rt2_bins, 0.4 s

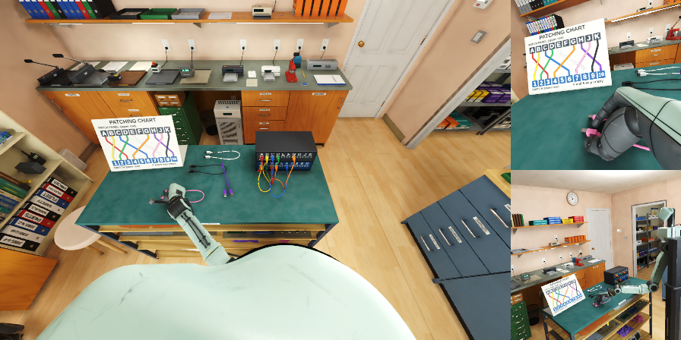R 242 671 877, -29 65 -70, 92 40 -1, 11, tips 21 35 149, 21 77 150, 8 52 90, -13 48 79. Base. Head 30 52. Camera 95 37 1677, 53 31 -79, 50 -87 0

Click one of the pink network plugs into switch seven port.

0 128 128 128 128 128 128 252 127 134 128 128 123 128 128 128 128 128 128 128 128 128 128 128 128
